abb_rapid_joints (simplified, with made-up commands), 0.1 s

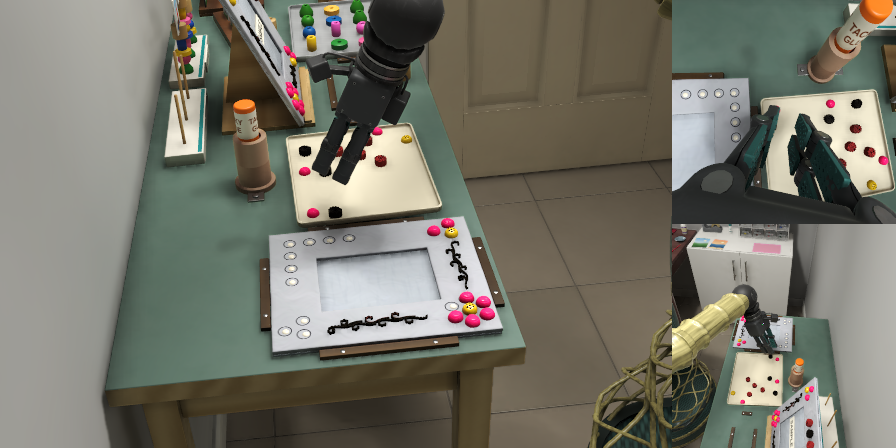R joints 120 24 76 119 89 79 -83, 641 60 907, 42 -2 -91, -6 -100 0, 23. Torso joints 422. Camera 409 1018 1510, 20 -79 -58, -98 -20 -6
MoveAbsJ [120.3,24.4,76.3,118.5,89.3,78.9,-83.3], v10, fine, tool0;
g_MoveTo 23.3;
Set_torso [422.4];

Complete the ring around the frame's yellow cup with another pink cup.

MoveAbsJ [119.1,29.6,75.4,117.1,88.0,75.7,-96.1], v300, fine, tool0;
